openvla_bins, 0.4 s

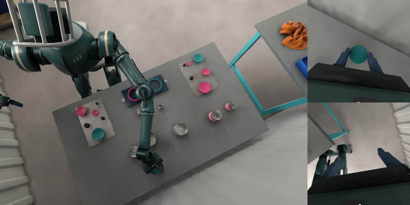R -827 21 1004, 0 26 97, -100 9 -2, 110. L 21 380 1000, 33 62 71, -78 61 -16, 53. Base. Camera 1146, 0 -26 -97

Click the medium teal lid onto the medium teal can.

128 128 128 128 128 128 255 123 116 92 124 130 128 101 128 128 128
